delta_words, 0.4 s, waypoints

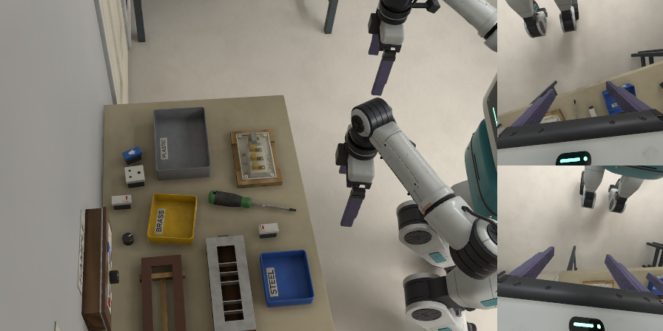R 366 1030 1066, 0 100 0, -7 0 -100, 128. L 275 1097 741, 0 100 0, -7 0 -100, 128. Base. Camera 1243, 4 80 59, 100 -5 0

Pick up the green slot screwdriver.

B509500502
